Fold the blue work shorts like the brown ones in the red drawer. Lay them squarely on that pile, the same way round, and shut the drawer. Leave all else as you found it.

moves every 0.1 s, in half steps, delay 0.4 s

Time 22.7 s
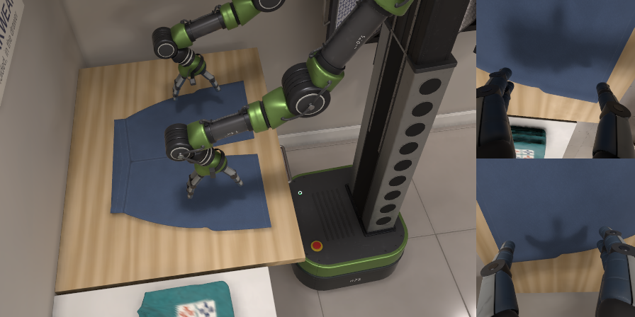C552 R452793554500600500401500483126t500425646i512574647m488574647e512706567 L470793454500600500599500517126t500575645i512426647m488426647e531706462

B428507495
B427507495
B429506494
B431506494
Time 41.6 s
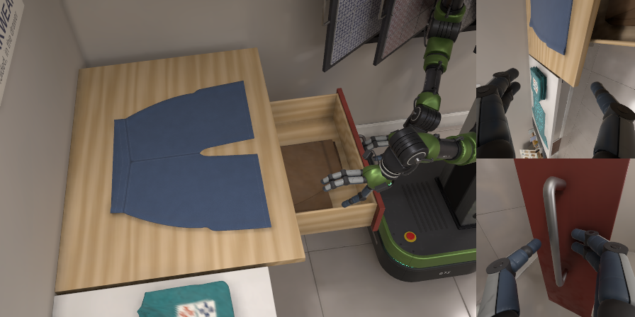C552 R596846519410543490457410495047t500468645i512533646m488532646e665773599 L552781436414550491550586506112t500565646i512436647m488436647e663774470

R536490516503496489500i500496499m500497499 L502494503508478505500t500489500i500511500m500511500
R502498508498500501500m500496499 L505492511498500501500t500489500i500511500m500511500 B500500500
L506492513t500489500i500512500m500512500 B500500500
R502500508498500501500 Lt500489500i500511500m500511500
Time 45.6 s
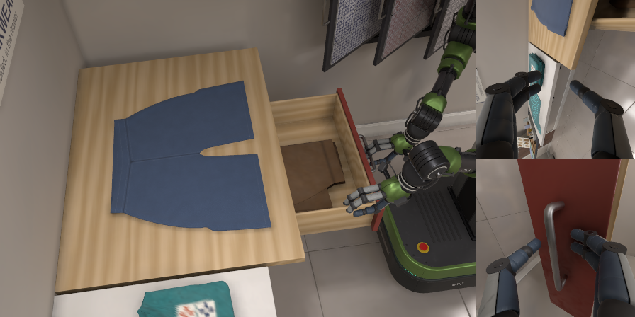C552 R598844513414549488451413495046t500468645i512531646m488531646e680772588 L562780422414549485548587514044t500531646i512470647m488470647e674774458

R474498535500498500500 B491515499
R474498535 B491515500
R475500536 B491516499
R476498534 B491515499
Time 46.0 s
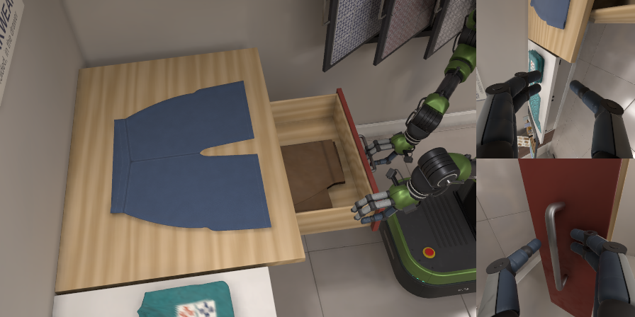C552 R598844513414550488451413495046t500468645i512531646m488531646e688772582 L566780417414549485548587514044t500531646i512470647m488470647e678774452

R478500532 B491514499
R478498532 B491514500
R478500532 B492514500
R478500530 B492513500
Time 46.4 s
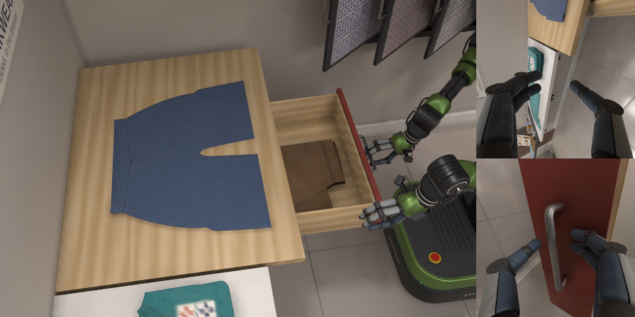C552 R598844513414550487451413495046t500468645i512531646m488531646e695772576 L571780411414549485548587513044t500531646i512470647m488470647e682774446

R478500530 B492513499
R480498529 B493512499
R482498528 B493511499
R482498525 B494510500
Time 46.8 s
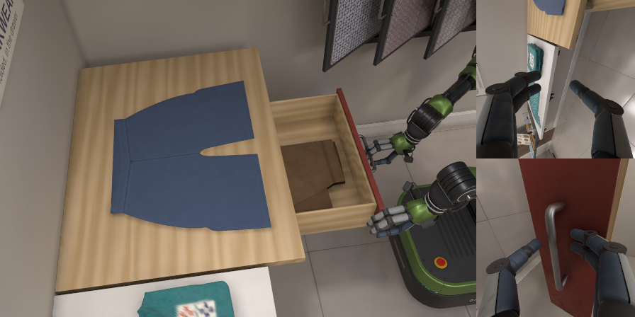C552 R598844512414550487451413495046t500468645i512531646m488531646e702772568 L575780406414549485548587513044t500531646i512470647m488470647e687774441

R484500524 B494510500
R486498520 B495509500
R487498517 B495508499
R489498516 B496507499
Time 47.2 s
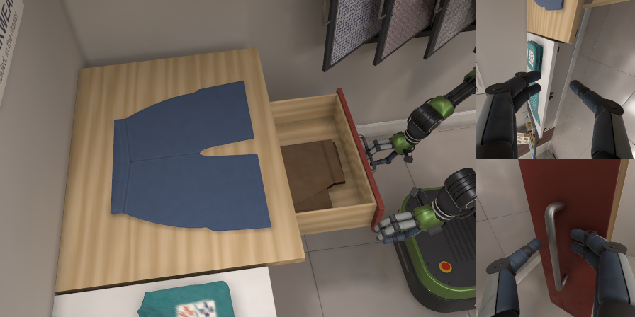C552 R598844513414550487450413495046t500468645i512531646m488531646e707772562 L578781402414549486548587513044t500531646i512470647m488470647e690774436

R491498515 B496506500
R491498512 B497505500
R495498510 B498504500
R495500508 B499503500
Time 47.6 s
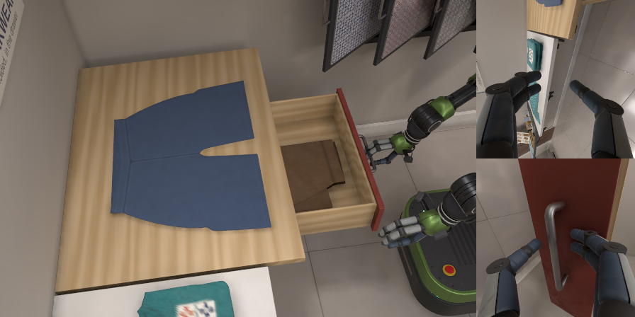C552 R598844513414550487451413495046t500468645i512531646m488531646e710772556 L580781399414549486548587513044t500531646i512470647m488470647e693774433

hold
B499501500
R501498502
hold
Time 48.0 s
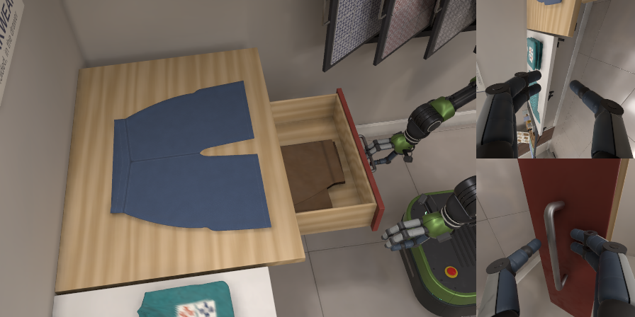C552 R598844513414550487451413495046t500468645i512531646m488531646e711772553 L582780397414549486548587513044t500531646i512470647m488470647e694774431

hold
hold
hold
R501500502t500504500i500495500m500495500
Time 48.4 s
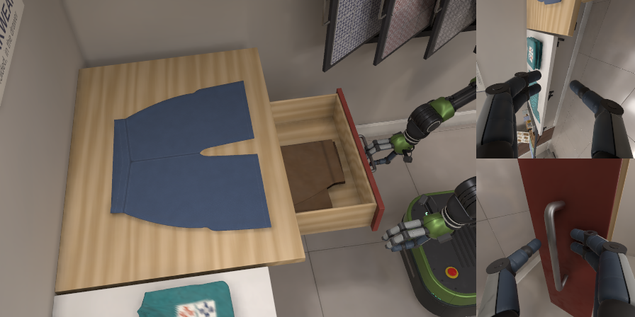C552 R598844513414550488451413495046t500468645i512531646m488531646e711772552 L582780396414549486548587513044t500531646i512470647m488470647e695774430

R501502502501502502500
R502504503t500504500i500495500m500495500
R502506503504502502500t500504500i500495500m500495500
R502506503504502502500t500504500i500495500m500495500
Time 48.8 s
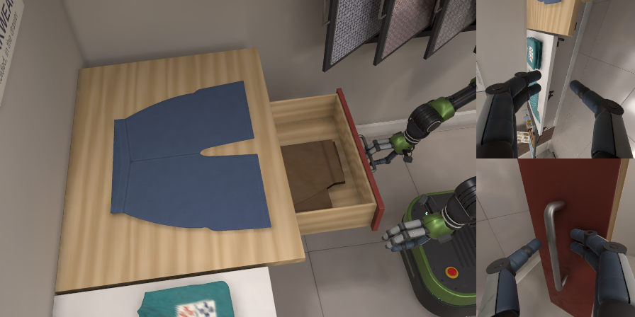C552 R598844513414550488451413495046t500468645i512531646m488531646e711772552 L582781396414549486548587513044t500531646i512470647m488470647e695774430

R502506503t500504500i500495500m500495500
Rt500504500i500495500m500495500
Rt500504500i500496500m500495500
Rt500504500i500496500m500495500
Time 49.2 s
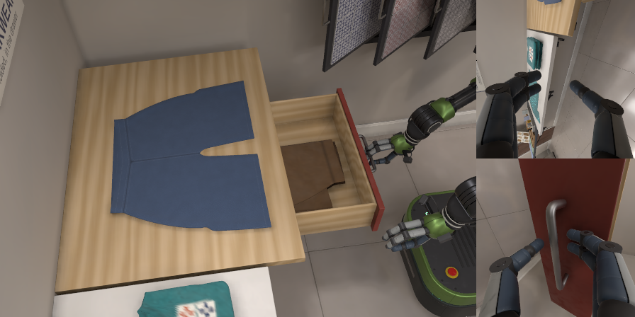C552 R598845513414549489451413495034t500474645i512525646m488525646e711772553 L582780396414549486548587513044t500531646i512470647m488470647e695774430

Rt500504500i500495500m500495500
Rt500504500m500495500
Rt500504500i500495500m500495500
Rt500504500i500495500m500495500
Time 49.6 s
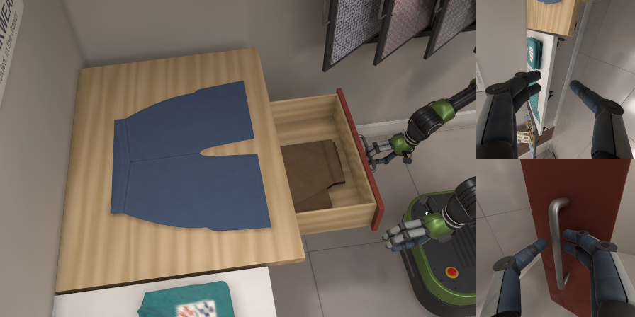C552 R598845514413549490452413494024t500479645i512519646m488519646e711772553 L582780396414549486548587513044t500531646i512470647m488470647e695774430

Rt500504500i500495500m500495500
Rt500504500i500495500m500495500
Rt500504500i500495500m500495500
Rt500504500i500495500m500499500
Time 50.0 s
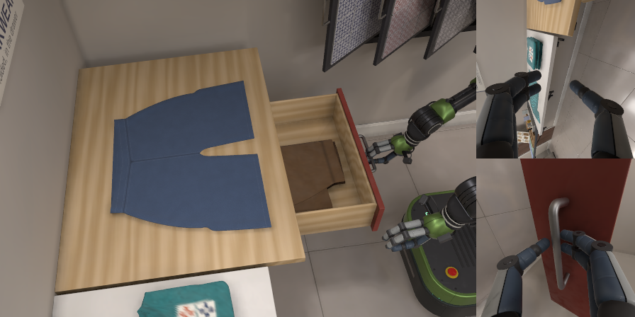C552 R598845514413549490452413494014t500483645i512514646m488513647e711772553 L582780396414549486548587513044t500531646i512470647m488470647e695774430

R502500499t500504501i500495500
R504500500500502500500t500504501i500500499
R507500500t500505500i500501499
R513500502t500504498i500495498m500495498
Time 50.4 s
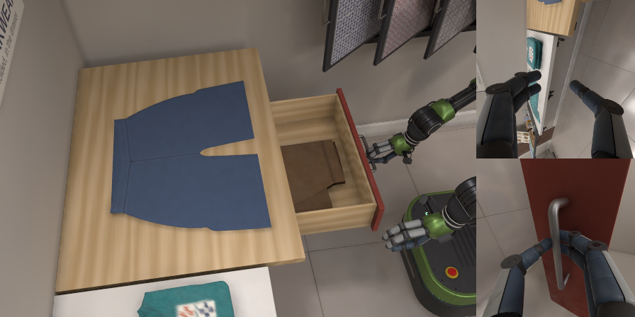C552 R598845514413549490452413494006t500487645i512510647m488509647e711772553 L582780396414549486548587513044t500531646i512470647m488470647e695774430

R518498503t500512493i500486495m500487495
R525498503t500520487i500478490m500480490
R531498504t500521486i500478489m500480489
R533496503t500520488i500482491m500484492
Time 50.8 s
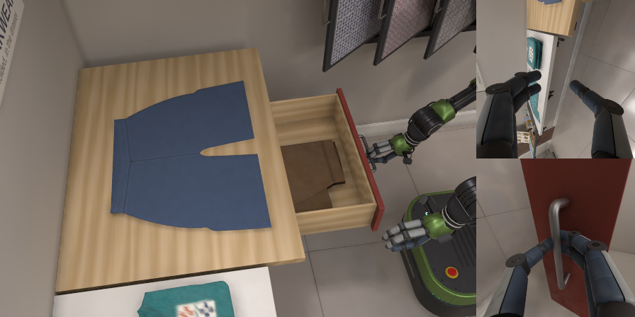C552 R598846514413549491452413495001t500492646i512510647m488510647e711772553 L582781396414549486548587513044t500531646i512470647m488470647e695774430

R533494503
R533494503t500518490
R533494503m500487493
R533494503
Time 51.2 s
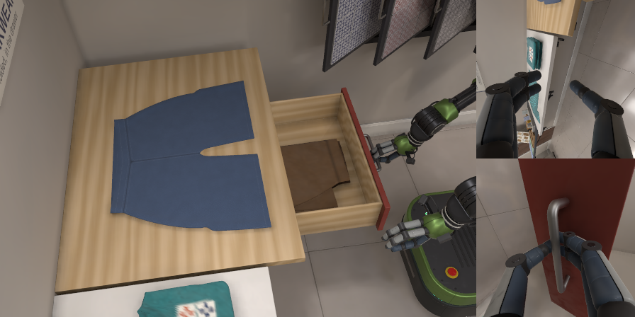C552 R601846514413549491451413494000t500496643i512501644m488502644e713772554 L582781396414549486548587513044t500531646i512470647m488470647e695774430

R533494503
R533494503
R531494504
R525494503
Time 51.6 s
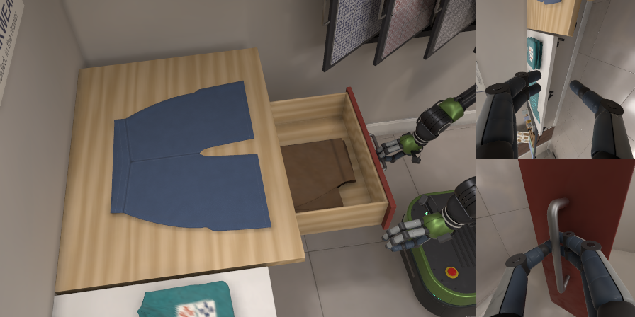C552 R606846514413549491452413494000t500496643i512501645m488502644e716770557 L582781396414549486548587513044t500531646i512470647m488470647e695774430

R520494502
R515494502
R510494501
hold
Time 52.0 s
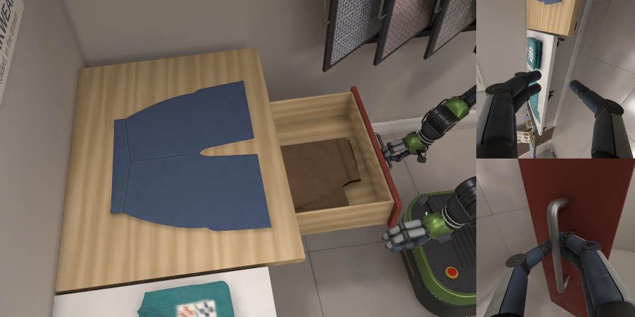C552 R610846515413549491452413494000t500496643i512501645m488502644e719769559 L582781396414549486548587513044t500531646i512470647m488470647e695774430

hold
R506494501
R510494501
R514494501
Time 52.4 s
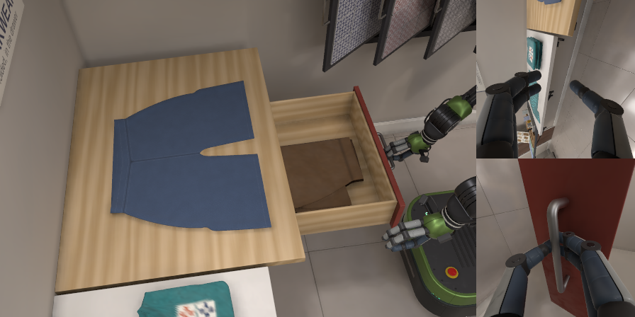C552 R613846515413549491452413494000t500496643i512501645m488502644e720769561 L582781396414549486548587513044t500531646i512470647m488470647e695774430

R520494502
R523494502
R525496503m500487493
R527496502
R528496504
R528496504
